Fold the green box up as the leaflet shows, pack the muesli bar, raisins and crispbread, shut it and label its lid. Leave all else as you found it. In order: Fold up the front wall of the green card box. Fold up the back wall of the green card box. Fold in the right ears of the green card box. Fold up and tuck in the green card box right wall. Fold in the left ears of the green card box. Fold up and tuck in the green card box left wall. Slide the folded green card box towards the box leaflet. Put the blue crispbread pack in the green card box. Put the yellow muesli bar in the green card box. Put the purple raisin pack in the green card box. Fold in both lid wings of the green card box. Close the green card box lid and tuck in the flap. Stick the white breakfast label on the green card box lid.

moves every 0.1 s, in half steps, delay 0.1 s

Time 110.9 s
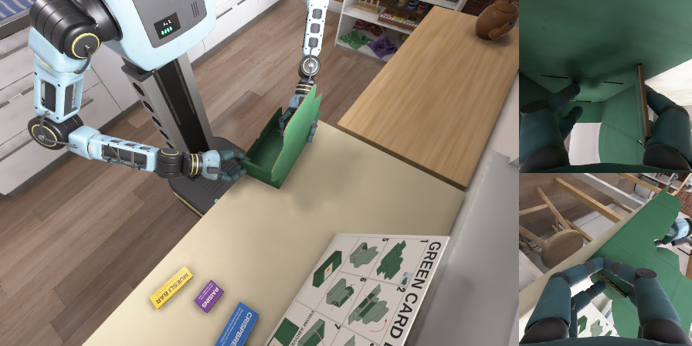C558 R482668356587544522523423560000t519492626i519501627m481527631r481492626e363624360 L526670387480565426597501474075t519549631i519458630m481458631r481545631e541583483

R509516505515496496500t499510495i500480486m500456480r500520489 Lt500496500r500496500
R507506505524496491500t499508497i500483490m500460484r500517492
R505496503530496486500t499503499i500492495m500467489r500510496 Lt500496501i500499502
R504486502532498485500t499494503i500508502m500482496r500497502 Li500499502r500497501
R504478502526498487500t499489503i500519504m500491498r500490504 Li500499502m500499500r500498501
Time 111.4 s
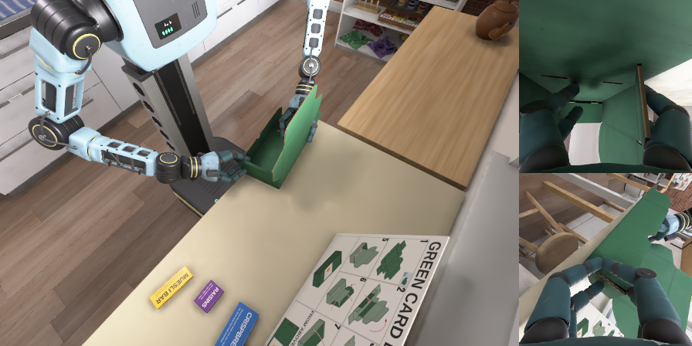C558 R482667357589535528518415550000t519489628i519502627m481529633r481488628e363624361 L526670387480565427597501474075t519549631i519457630m481458631r481545631e541583483

R504472502t500487503i500521504m500494498r500489504
R504470502t499488503i500516503m500494498r500491503 Li500501501m500501500r500496500
R507470502504500499500t499490501i500510501m500497498r500493501 Lt500494500i500504501m500504500r500493500
R510474500509498511500t499494501m500500499 Lt500493500i500506501m500507500r500491500
R514478499513498523500t499496500i500503500m500503500r500498500 Lm500505500
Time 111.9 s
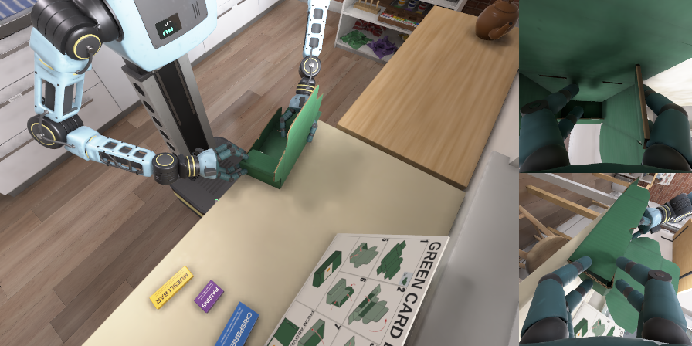C558 R482661357589533531517411543036t519471632i519523631m481522630r481471632e362623359 L526670387480565426597501475074t519548631i519457630m481461631r481544631e541583483

R516484498516496533500t499499500i500502500 Lt500495500i500504501m500501500r500494500
R516486498517496538500t499504499i500495499m500496500r500507499 Lt500496500i500503501m500498500r500496500
R516488498517496538500t500508498i500492498m500493498r500511497 Lt500497500i500502501m500496500r500498500
R514490499515498539500m500493499 Li500501501m500496500
R514490499513498538500t500504500i500501500m500501500r500506499 Lt499498500r500499500
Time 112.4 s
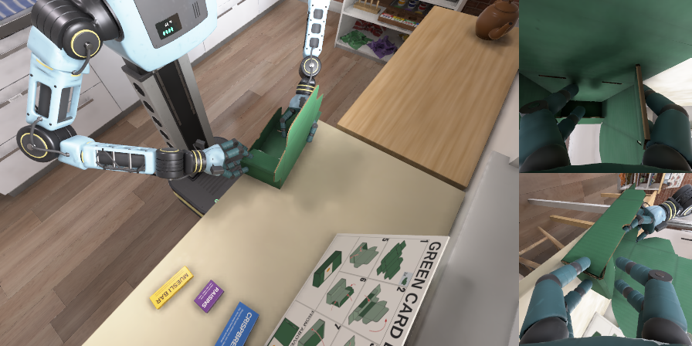C558 R485658357577551539541415533028t519475630i519519630m481519630r481475631e368619345 L526670387480565426597501474075t519548631i519456630m481460631r481544631e541583483

R514492502507498541500t500501500 Li500500502m500497500
R515494506495498539500i500506501m500506501r500501500
R515498509484498538500t500498500i500507501m500507501r500499500 Li500499502
R513502510477498536500t500497500i500507501m500507501r500497500 Lt500498501r500499501
R512502509476500531500t500497500 Lm500499500
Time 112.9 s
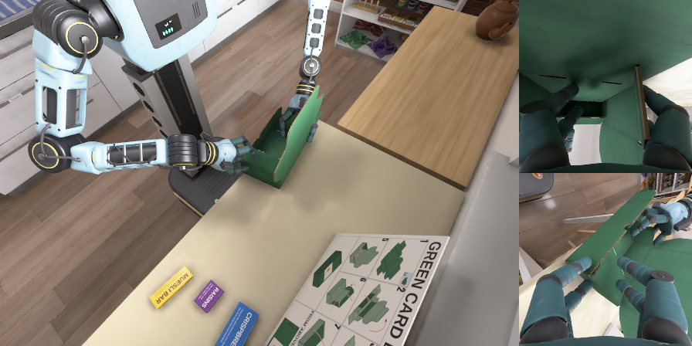C558 R487657357558573536563432537037t519473631i519525631m481525631r481472631e379621338 L526670387480565427597501474075t518548631i519457630m481458631r481545631e541582483

R509502505483500521500t500497500i500504500m500504500
Ri500502500m500502500r500499500 Lt500497500i500501501m500501500r500497500
Rt499499501 Lt500493500i500506501m500507500r500491500
Lt500491500i500509501m500510500r500488500
R500502500 Lt500492500i500508501m500507500r500490500
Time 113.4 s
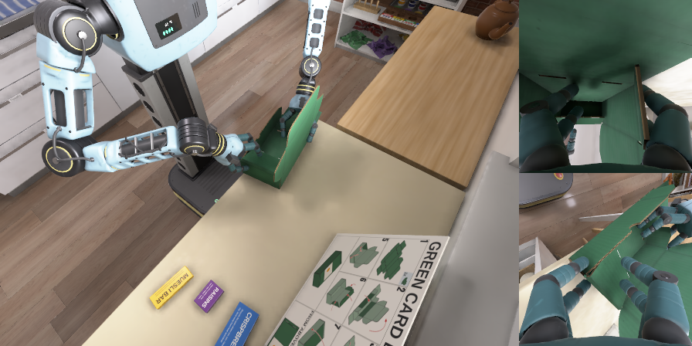C558 R488657358551581530569441542042t519470631i519529631m481529631r481470631e384622337 L526670387480565427597501474074t518547631i519456630m481462631r481543631e541583483

Lt500495500i500505502m500501500r500495500
Rr500501500 Lt500497500i500503502m500496500r500497500
R504504502493500508500 L492520503499504488500i500502501m500495500r500498500
R505506503482500519500 L492520503497504487500t500498500m500495500r500499500
R509508505474500525500t500500499 L491520505498502484500i500500501m500496500r500499500
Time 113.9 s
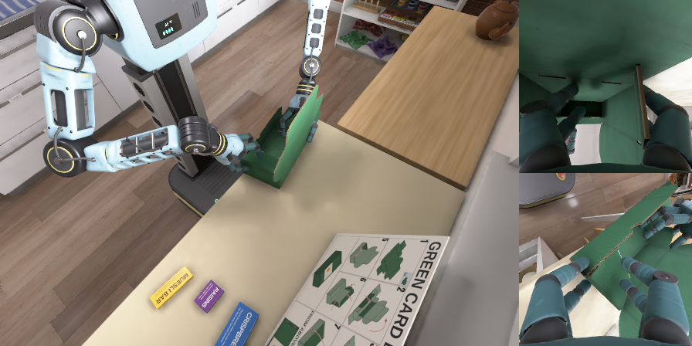C558 R488658358547584527572446544042t518470632i519529631m481529631r481470631e387622337 L526670387480564426597501474075t519548631i519457629m481461631r481544631e541583484

R511508507470498529500 L491520505496502482500i500500502m500497500
R511512507471498531500r500502501 Lt500498501r500499500
R509514505472498532500t500502500i500499500m500499500r500501500 L491522505i500499502m500498500
R510518503480498533500i500495499m500495499r500505499
R507522499492498532500t500504500i500493499m500493499r500508499 Lt500496500i500499502m500501500r500497500
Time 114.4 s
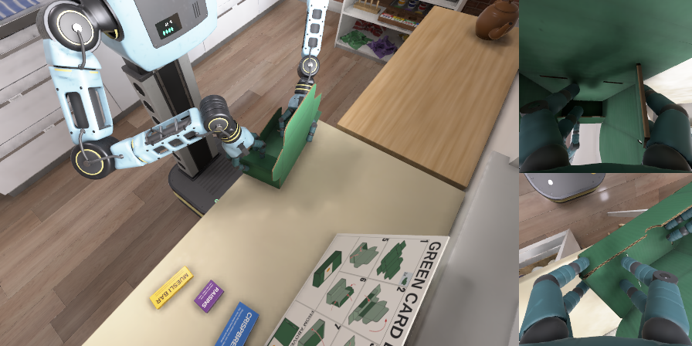C558 R489661359524597508581475553040t519471631i519528631m481528631r481470631e404624337 L526670387481564425597499474075t519550631i519458629m481458631r481546631e541584485

R506526498507500525500r500507499 Lt500492500i500504502m500506500r500491500
R502528496519502521500t500504500i500496499m500494499 Lt500489500i500508502m500510500r500487500
R502532496517502515500m500496499 Lt500491501i500507502m500507500r500489501
R502534499507500509500 Lt500493501i500504502m500502500r500493501
R503536500497500505500 Lt500495500i500502502m500497500r500496500
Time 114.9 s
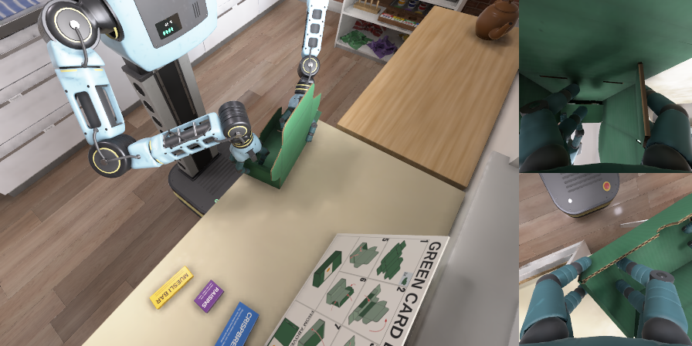C558 R489666358509598515585484551032t519474631i519522630m481522630r481474631e410625338 L526670387481563425597499474074t519548631i519458630m481465631r481543631e541584485

R501534502492500503500 L492522503t500496500i500501502m500495500r500497500
R501528502494500502500 Li500500502m500495500r500498500
Lt500496501i500499502m500495500r500498500
Lt500497501r500498500
R503506500 Li500498502m500497500r500498500
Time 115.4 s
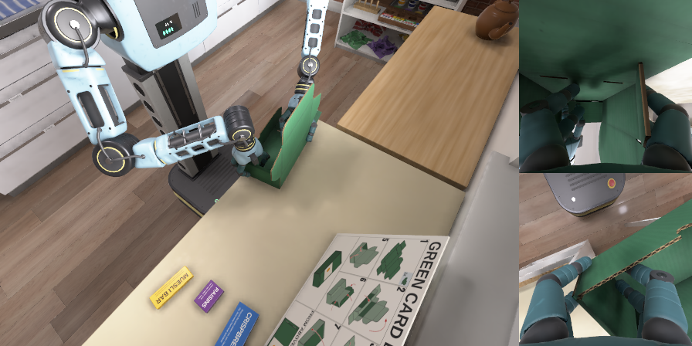C558 R489670358507599512585488551032t519474631i519522629m481522630r481474631e411625339 L526670387481563425597499474075t519549631i519458630m481459631r481545631e541584485

Lt499495500i500500502m500501500r500496500
Ri500498500m500498500r500505499 Lt499491500i500506502m500507500r500490500
R500506500500502500500t499511497i500486496m500485496r500518495 Lt500488500i500511501m500512499r500485499
R499506498500506500500t499514495i500481493m500480493r500523492 Lt500489500i500509501m500509499r500487499
R498506497502508499500t499518495i500479492m500478492r500527491 Lt500492501i500506502m500502500r500492500
R499504498502508499500t499517495i500485494m500483493r500526490 Lt500494500i500504501m500495500r500495500
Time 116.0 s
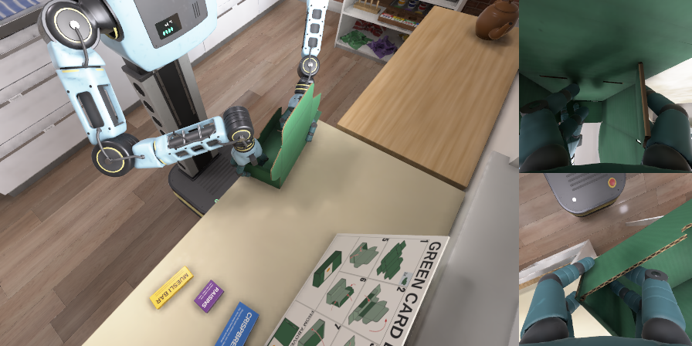C558 R488671358506599511586489549014t519479629i519509626m481511627r481480629e411625339 L526670387481564425597499474074t519548631i519458630m481468631r481542631e541584485

R500502500503508498500t499516495i500489495m500490496r500524490 Lt500496501i500502502m500493501r500497501
R500502500504510499500i500487494m500490496r500524490 Lt500496500i500501502m500493500r500498500
R499502498506510498500t500515494i500485492m500488494 Lt500496500i500500502m500495500r500498500
R497502500506510498500t500515494i500484492m500485493r500523489 Lt500497500i500499502m500496500r500498500
R497500500506508498500t500516494i500484491m500482491r500523489 Lr500498500
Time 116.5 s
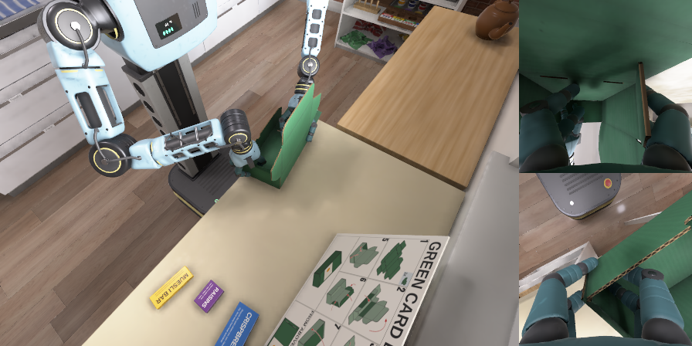C558 R487671357508599513590487542007t519484628i519506626m481510627r481485629e408626339 L526670387481563425597499474075t519549631i519458629m481460631r481544631e541584485

R497500500508506497500i500483490m500480490r500524488 Li500498502m500498500r500499500
R496500498509504495500t499516493i500482489m500479488r500525487 Lm500498500
R496498498509502495500t499516493i500481488m500477487r500525486 Lm500499500
R499498498508502497500t499517493i500479487m500476486r500526486 Li500499502r500497500
R499498498t499517492i500478485m500474484r500526485 Lt500495501i500500502m500502500r500496500
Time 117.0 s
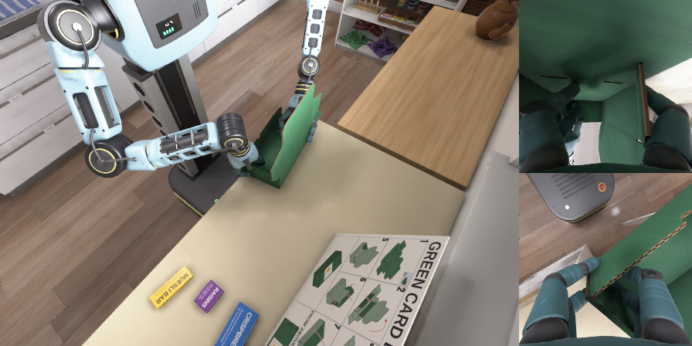C558 R487671357511598518590482539005t519485628i519506626m481511628r481487628e405626339 L526670387480563425597499474075t519549631i519458629m481458631r481545631e541584485

Rt499518491i500477484m500473483r500527484
Ri500476483m500472482r500528483 Li500501502r500495500
Lt500494500i500502502m500503500r500494500
Rt499520490i500475481m500471481r500530482 Li500503502m500503500
Ri500474480m500470480r500531481
Rt499521489i500473479m500469479r500532480 Lt500495500i500501502m500499500r500496500
Lt500496500i500500502r500497500
Lt500497500i500499502m500497500r500498500
R500500500501502504500t499515493i500480486m500477486r500524487 Lm500497500r500499500
R500500500500502510500t499511496i500486491m500483491r500518492 Li500498502
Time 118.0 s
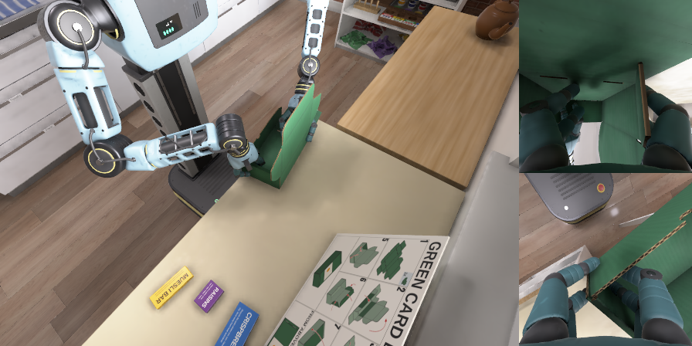C558 R487671357511598518590482539004t519485628i519506626m481511628r481487628e406626339 L526670387480563425597499474075t519549631i519458630m481460631r481544631e541584485

R502502499500502513500t499508497i500490494m500487494r500513495 Lm500498500
R502504499501500514500t499505498i500493495m500490496r500509496 Lr500499500
R502506499500500516500t499504499i500495497m500493498r500507498
R502508499500500516500t499504499i500496497m500494498r500505498 Li500498502r500498500
R502508499499502511500t499503499i500497498m500495499r500505499 Lt500496501i500499502m500501500r500497500
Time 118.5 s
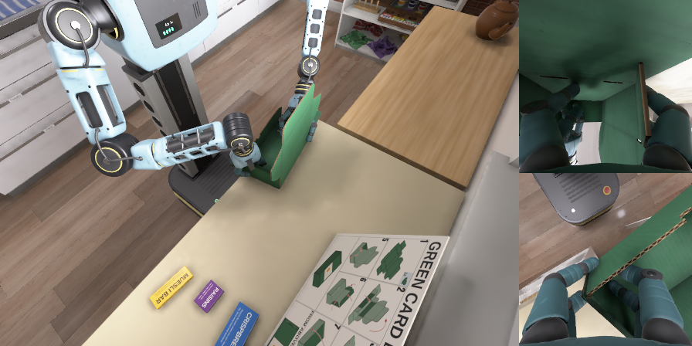C558 R487671357502599517592492539007t519483629i519506626m481512628r481486629e412625339 L526670387480563425597499474075t519549631i519458630m481458631r481545631e541584485

Ri500498499m500496499r500504499 Li500500502r500496500
Rr500503499 Lt500495501m500502500
Ri500499500r500502500 Lt500494500i500502502m500504500r500494500
Rt500503499 Lt500492500i500505502m500506500r500491500
Rm500496499 Li500504502r500492500
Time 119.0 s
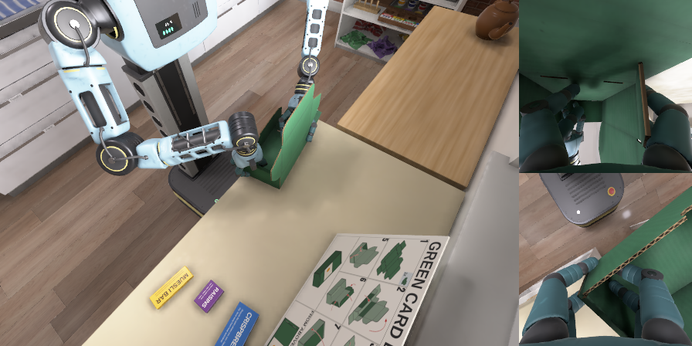C558 R487671357498599516592495539008t519483629i519507626m481512628r481486629e413625340 L526670387480563425597499474074t519549631i519458630m481461631r481544631e541584485

R500506500499498498500r500502500 Lt500494500i500502502m500501500r500495500
R501506502495496497500 Lt500495501i500501502m500498500r500496500
R502506503491494495500 Lt500496501i500500502m500496500r500498500
R504506505489494493500 Lt500497500m500496500
R504504505489492493500 Li500499502m500496500r500498500
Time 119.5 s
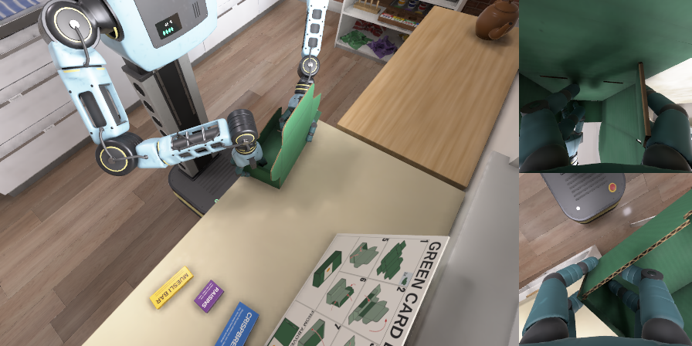C558 R487671357500599511591495542008t520483629i519506626m481511628r481484629e412625339 L526670387481563425597499474075t519549631i519458630m481460631r481544631e541584485

R504504505489492493500m500498499 Lm500498500
R504504505492494493500 Lr500498500
Lm500499500
Rt499503500i500500499m500499500r500506498 Li500498502
hold
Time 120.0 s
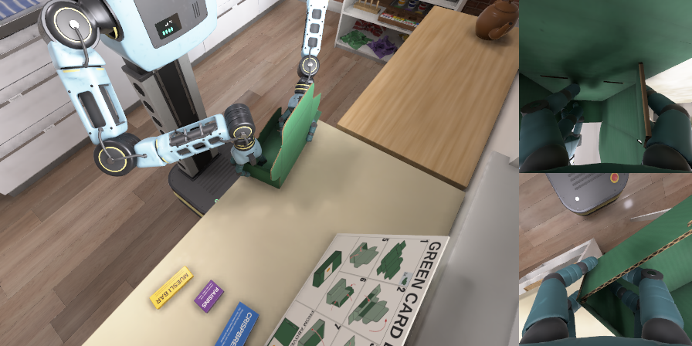C558 R488671357503600506589494545008t520482630i519506625m481511628r481483630e412625339 L525670387481563425597499474075t519549631i519458630m481458631r481545631e541584485

Lm500499500
Rt499503499i500500501r500506498
R505506503499496498500t500501499i500500501m500500499r500503499
R507506505497494500500t500499500i500500501m500501500r500499500
R509506505497492500500t500498500i500503500m500503500r500498500 Li500499502m500501500
R509506505497490500500t500498500r500498500
hold
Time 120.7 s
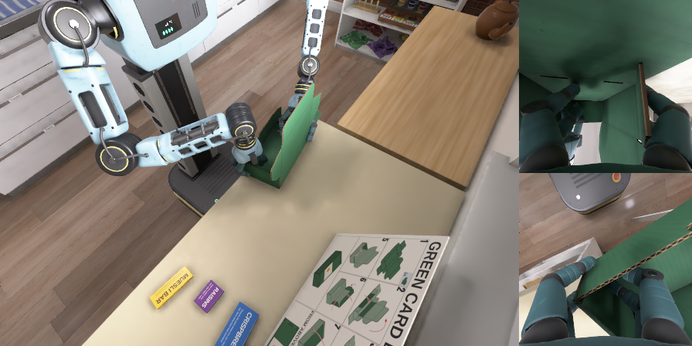C558 R488671358503600505587495549014t520478630i519508625m481513628r481478630e413625339 L526670387481563425597499474075t519549631i519458630m481458631r481545631e541584485

R505506503
Rt499501500r500503499
Rt499502500r500505499
Li500498502m500499500
Rt499503500r500506499
R497502492502502499500r500507499
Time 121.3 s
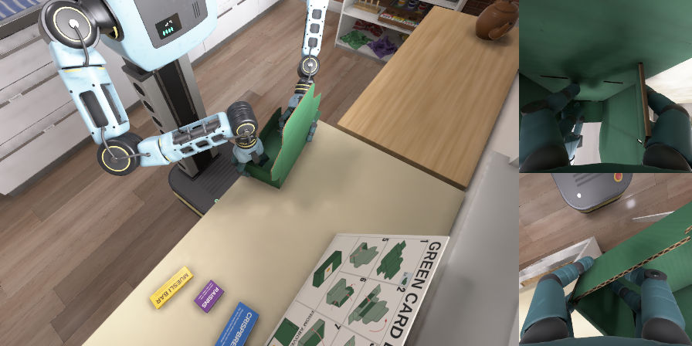C558 R489671358503600504586496550016t520477630i519509625m481514628r481476630e413625339 L526670387480563425597499474075t519549631i519458630m481458631r481545631e541584485

R489498483502508499500t499504500r500508499
R487496477503502498500r500508499
R487492474500490497500
R490492475500474497500r500499500
R495492478499464498500t499500500m500497499
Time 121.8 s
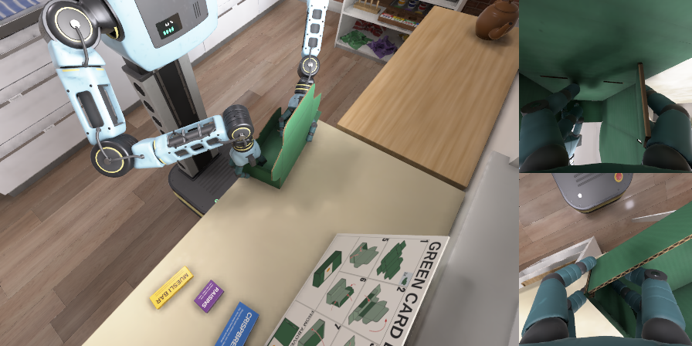C558 R486670355504600506584494554014t520480630i519510626m481518630r481483629e410624337 L526670387481563425597499474075t519549630i519458630m481458631r481545631e541584485

R501492479496458495500r500497501 Li500498501
R504490479495458494500t499500500m500492498 Lr500498500
R511486476490460487500t500500499m500491497r500498500
R523482471485464481500t501500500m500489496r500499500
R531480468483466475500t501500500m500488496
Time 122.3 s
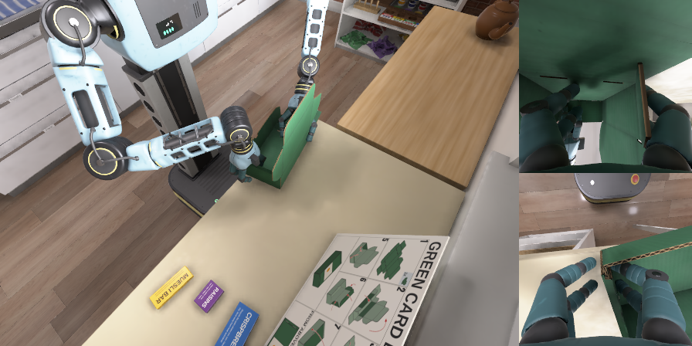C558 R489668351509600502563493577017t519480629i519513627m481520630r481480630e410621333 L526670387481563425597499474075t519549630i519458629m481458631r481545631e541584485

R534480466482468474500i500495498m500487495 Lm500499500
R528484468479478471500m500487495 Lt499497501
R519486475476490466500i500491497m500486495
R509488480476498463500i500488496m500486494
R506488482476502460500i500487495m500485494 Lt500495501i500501502m500503500r500495501
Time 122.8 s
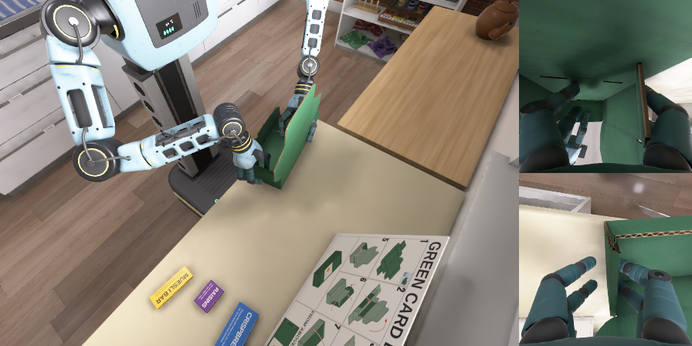C558 R495665347531594489549494587021t520480630i519517628m481519630r481480630e405619330 L526670387481563424597499475075t518549631i519458630m481457631r481545631e541585485

R506488482476504460500i500485494m500484493 Lt500492500i500506502m500508500r500490500
R506488482475504459500i500484493 Lt500490500i500508501m500510499r500488500
R505488481475504459500i500484493m500483493 Lt500492500i500507501m500507500r500490500
R504488482475504459500i500484492m500483492 Lt500495500i500505501m500501500r500494500
R500488484475504459500i500485492 Lt500497500i500502502m500496500r500497500
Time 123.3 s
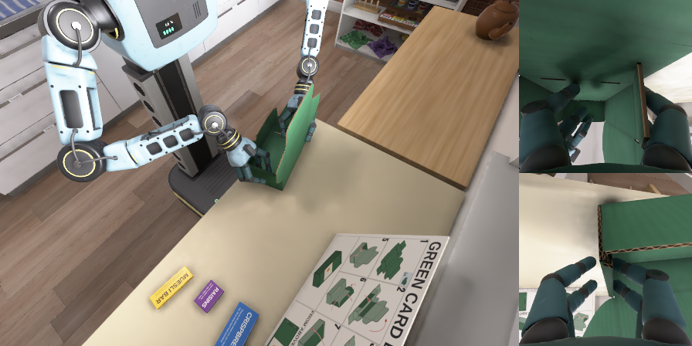C558 R497663344557578473549495587016t520480630i519512627m481516629r481480630e395620332 L525670387481563425597498474070t518545631i519459630m481466631r481541631e541584485

R500486487476502460500i500485492m500483492 Lt500499500i500500502m500495500r500499500
R499486488476502460500 Li500499502m500495500
R500488487478502459500 Lt500501500m500496500r500500499
R499492488482502468500i500488494 Li500499501m500496500
Rm500494497
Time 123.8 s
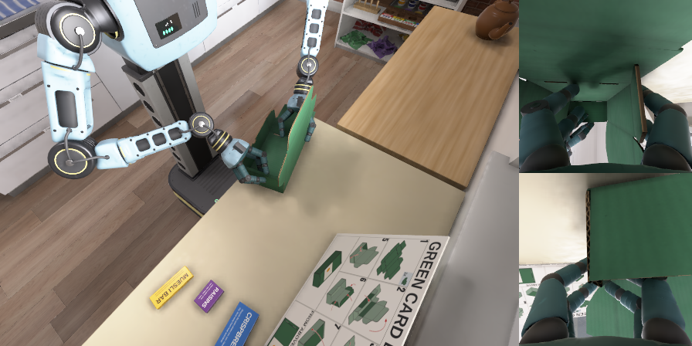C558 R498660343576553461549494587013t520480630i519510625m481502623r481480630e386622336 L525670387481564425596498474072t518545631i519457630m481460631r481543631e541583484

R499496493m500507504 Lr500499500
Rm500512506 Li500498501
Rm500512506 Lm500499500r500500501
Rm500508503
R499502493 Lt500498500i500500502m500501500r500497500
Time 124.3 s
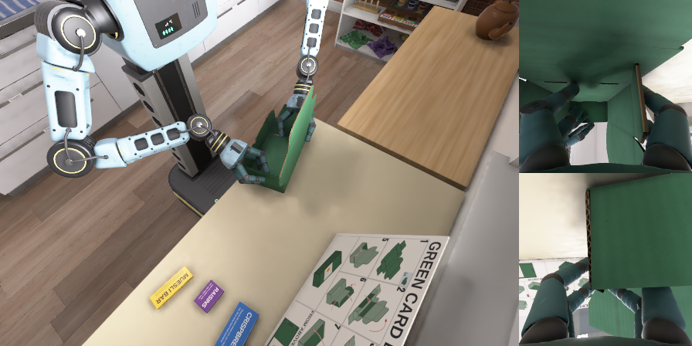C558 R498660343577550460549494587014t520480630i519510626m481512628r481480630e386622337 L525670387481564425597498474072t518546631i519457630m481458631r481544631e541584484

R501508494i500486493 Li500499502m500499500r500499500
R501512494 Li500500502m500501500r500497500
R501516494
R501520494
R499524493 L501524504m500501500
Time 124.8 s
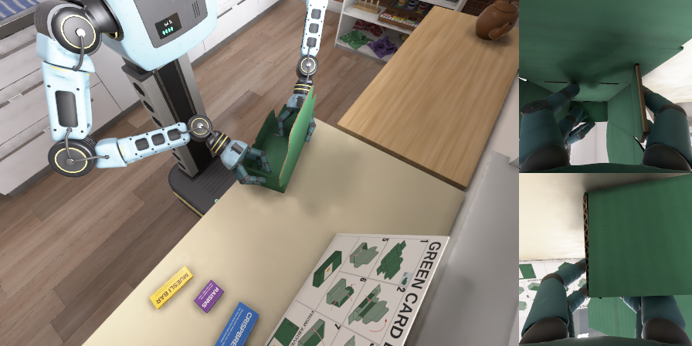C558 R498661343577550460549494587012t520480630i519508625m481514628r481480630e386623338 L525670387481564425597498474071t518545631i519458630m481458631r481543631e541584484

R499520493
hold
Ri500489495
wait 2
R499500493i500489496
R499492493i500490496
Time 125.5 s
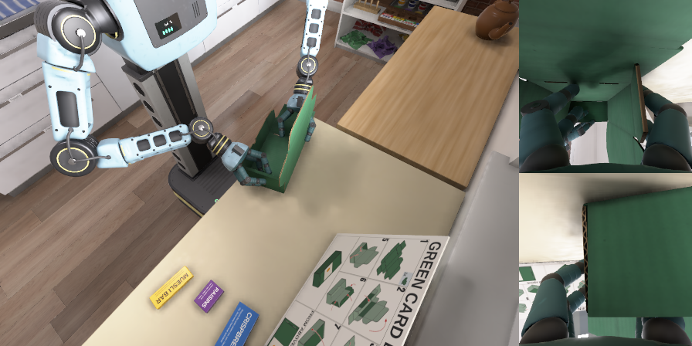C558 R498663343577550460549494587012t520480630i519508624m481514628r481480630e386623338 L525670387481564425597498474071t518545631i519457630m481459631r481543631e541584484

R499486493497500500500
R499484493t499502501i500505504m500500502r500503501
R499486493i500509505m500505502
Rt499502501i500509504m500505502
Rt500504500i500506502r500504500
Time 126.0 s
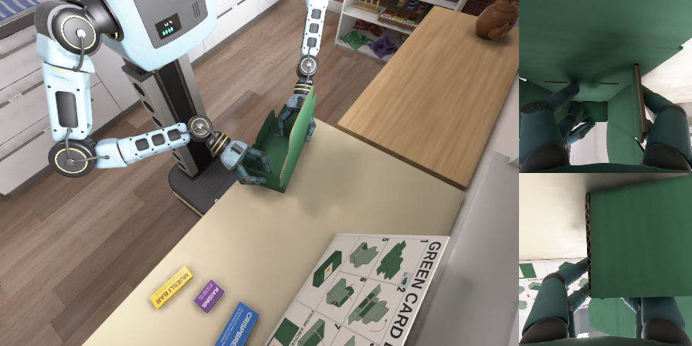C558 R498660343577549460549495587018t519482631i519516630m481516630r481482631e385622337 L525670387481564425597498474071t518545631i519457630m481459631r481543631e541583484

Rt500504500r500504500
Rt500504500r500504500
Rt500504500i500501500r500504500
Rt500504500r500504500
Rt500504500r500504500
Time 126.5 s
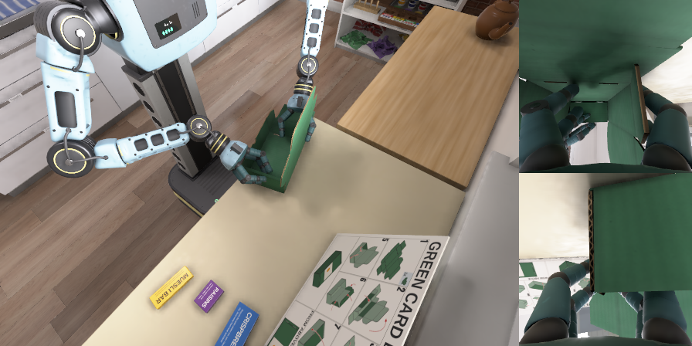C558 R498660342577549460549495587018t519487631i519521631m481519631r481487631e385622337 L525670387481564425597498474071t518545631i519457630m481459631r481544631e541583484

Rt500504500r500504500
Rt500504500i500500501r500504500
Rt500499500r500504500
Rt500499500r500504500
Rt500502499i500495499m500497500r500502499
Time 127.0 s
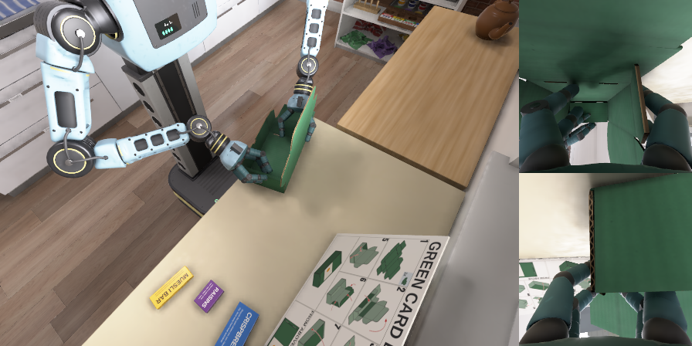C558 R498660342577549460549495587017t519490631i519523632m481519631r481493631e385622337 L525670387481564425597498474071t518545631i519457630m481459631r481544631e541583484

Ri500495498
Rm500497499 Li500501501
hold
Ri500497499
hold
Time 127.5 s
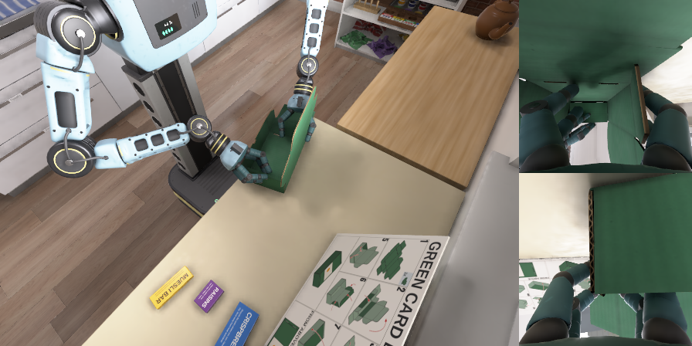C558 R498660342577549460549495587015t519491631i519522631m481516630r481494630e385622337 L525670387481564425597498474071t518545631i519457630m481459631r481544631e541583484

hold
Rt500507497i500490497m500494498r500506497
Rt500513494i500480493m500485494r500515492
Rt500518490i500471487m500476488r500523485
R501498502i500474488m500480490r500519488
Rt500517491i500476489m500480490
hold
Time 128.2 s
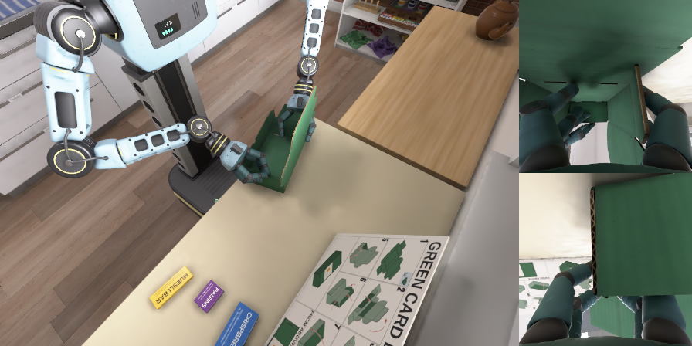C558 R498660342577549460549495587005t519494629i519516630m481511628r481500627e385622337 L525670387481564426596498474071t518545631i519457629m481459631r481544631e541583484

R502498503
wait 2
R502504503
R502508503
R502510503
R502514503
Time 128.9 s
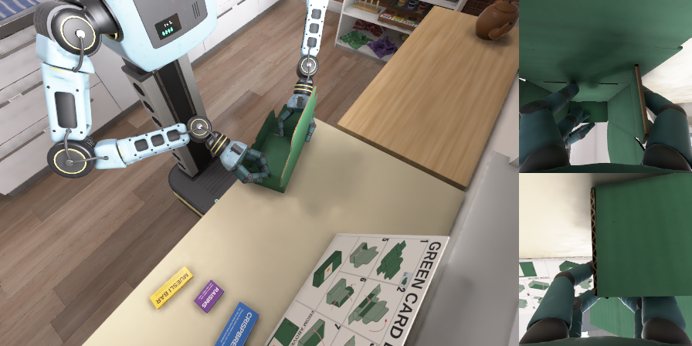C558 R498660342577549459549495587005t519494629i519515630m481511628r481500627e385622337 L525670387481564426596498474071t518545631i519457629m481459631r481544631e541583484

R502518503
R502520503
R502522503
hold
hold
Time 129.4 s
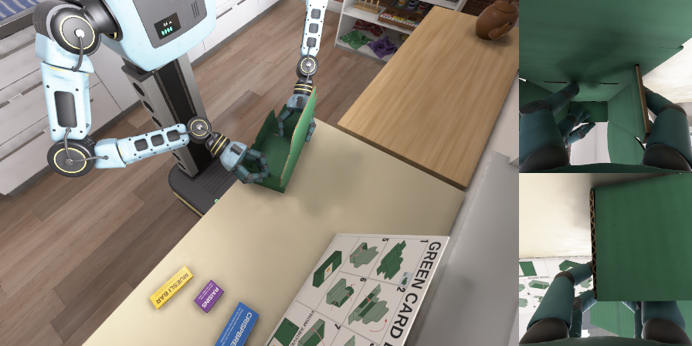C558 R498661342578547459549495587004t519494629i519514629m481511628r481500627e385622338 L525670387482564425596497474071t518545631i519457629m481459631r481544631e541584484

R501516502t500519489i500473485m500476486r500522484
R501512502t500525484i500465477m500468478r500529476
R501508502t500525483i500464475m500467476r500530474
R501504502t500526483m500466476
hold
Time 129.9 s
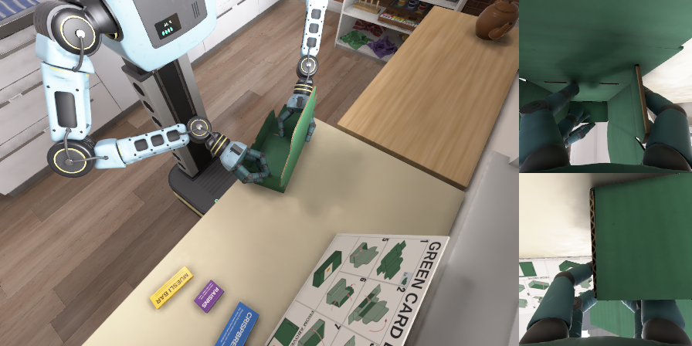C558 R498660342578548459549495587003t518495629i519513629m481511628r481501627e385622337 L525670387481564425596498474071t518545631i519457629m481459631r481544631e541584484

R501504502
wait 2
R501508502
R501512502
R501518502
R501522502
R501526502
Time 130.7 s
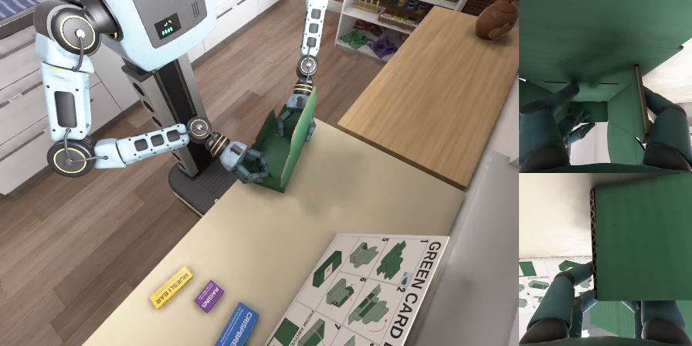C558 R498661342578547459548495587003t518495629i519513629m481511628r481501627e385622338 L525670387482564425597497474071t518545631i519457629m481459631r481544631e541584484

R501530502
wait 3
Rt501523485i500469479m500470480r500526478
R501530502t501521488i500471483m500472483r500524482
R501532502t501519489i500474484m500475485r500522484
Rt500518490i500475486m500476487r500521486
Ri500476486m500477487r500520486
R501534502t500517491i500477487m500478488r500519487
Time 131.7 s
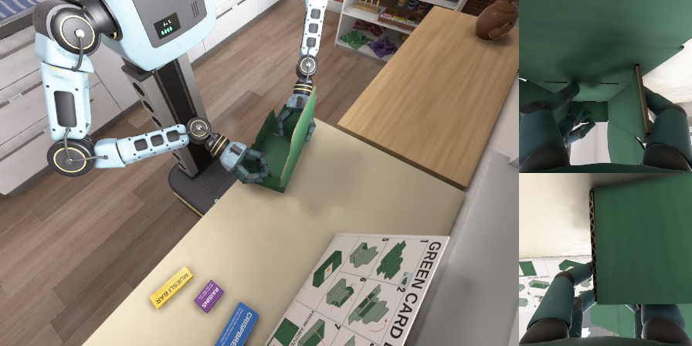C558 R498661342579546459549494587003t518494629i519513629m481511628r481501627e385623338 L525670387482564425597497474071t518545631i519458629m481459631r481544631e541584484

Ri500478488m500479489
Rr500518487
hold
Rt501516492r500518488
Ri500479489m500480490
Rt501514493i500481490m500482491r500515490
Rt500512495i500485493m500486494r500512493
Rt500510496i500488495m500489496r500509495
Rt500509497i500490496m500491497r500508496
Rt501508497i500491497m500492498r500506497
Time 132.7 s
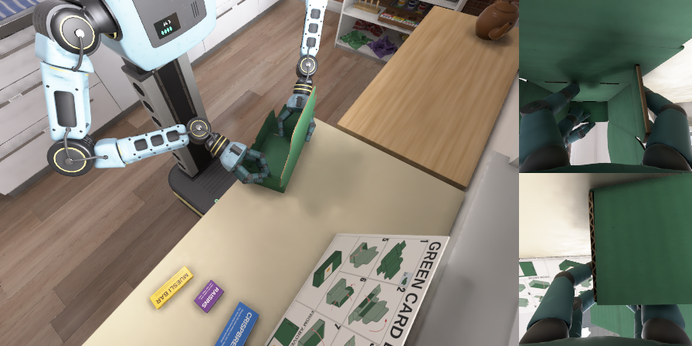C558 R498661342579546459549494587004t518494630i519514629m481511628r481500628e385623338 L525670387482564425596497474071t518545631i519458629m481459631r481545631e541584484

Rt501507497i500492497m500494498r500506497
Ri500493497r500505497
Rt500507497i500494497m500495498
R501534502m500495499r500505498
Rt500506498i500494498m500496499r500504498
hold
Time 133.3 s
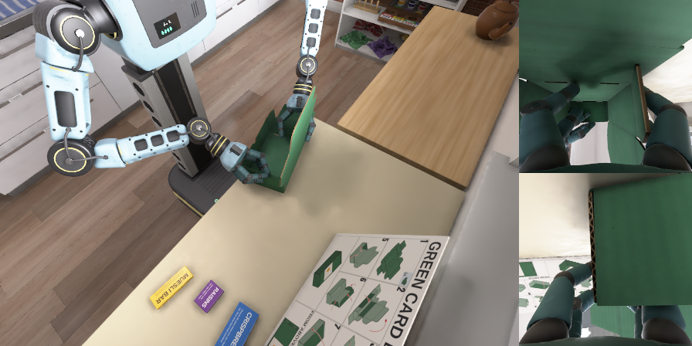C558 R498661342579546459549494587005t518493630i519514629m481511628r481499628e385623338 L525670387482564425597497474071t518545631i519458630m481459631r481545631e541584484

Ri500495498
Rt501509496i500490496m500492497r500508495
R501532502t501518490i500477488m500479490r500521486
R501530502t501526482i500465476m500467478r500531473 L501522504500500490500t500499500r500497500
Rt500527482i500465476m500467477r500531473 L495516507501486492500i500500501r500499500
R500528500 L491506507502472493500t500501500i500499500m500499500r500501500
L487496510502464496500t500503500i500496500m500496500r500503500
L488486514502464499500t500505500i500493500m500494500r500504500
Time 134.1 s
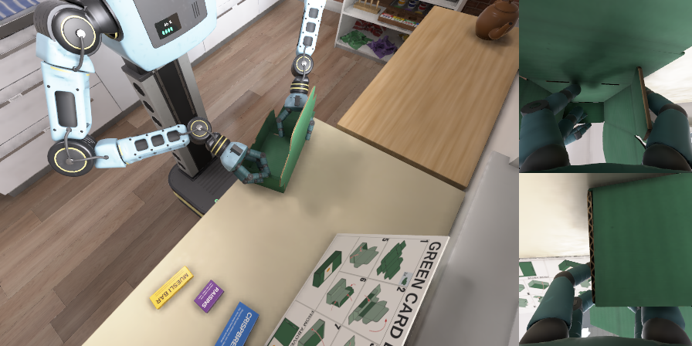C558 R498661342579546459548495587002t518494629i519512628m481510627r481501627e385623338 L524670388490565425599497484070t518546631i519460629m481459631r481547631e541583485

L501474527500474500500t500506500i500489501m500492500r500504500
R498528501 L515468542500486500500t500504500i500493501m500495500
L525468554501492504500t500501500i500496501m500497500
L530472560503492513500t500499500i500502501m500500499r500499500
L527480563503488523500t500494501i500512501m500509500r500491501
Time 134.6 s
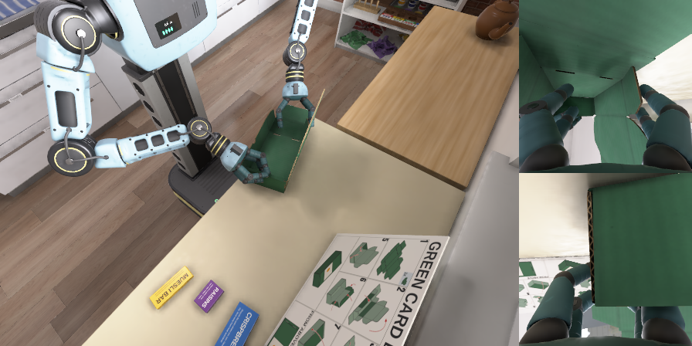C558 R498661342579547459548495587002t518494629i519512628m481510627r481501627e385623338 L526663397501566425600499500086t518552631i519449630m481451631r481552631e539579494

L522486559504484530500t500486501i500523500m500520500r500479501
L513494538503488526500t500497500i500504500m500504500r500495500
Li500493500m500494500r500503500e489498519
L504502502r500508499
Le491514512
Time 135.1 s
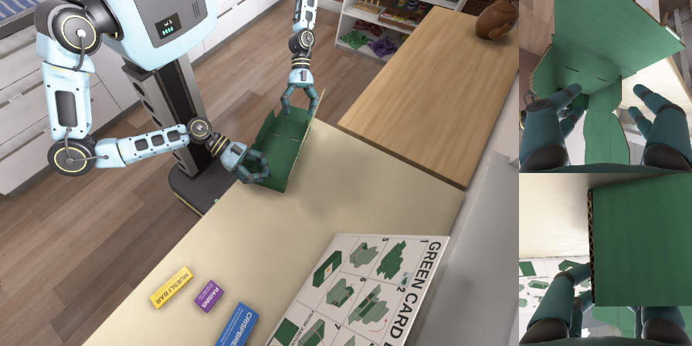C558 R498661342579547459548495587002t518494629i519512628m481510627r481501627e385623338 L529660406496567426599515508075t518547631i519455632m481456631r481545632e535574504

Lt500501500
Le488520514
Lr500501500
Lm500499500e486520518
hold
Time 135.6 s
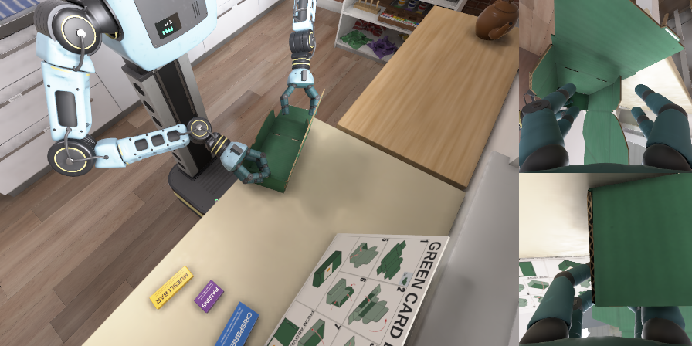C558 R498661342579547459548495587002t518494629i519512628m481510627r481501627e385623338 L529660406496567426599515508079t518548631i519452631m481453631r481548631e533577507

Le485522517
Le485522517
Le484524518
L502502499e484522515
Le484522515
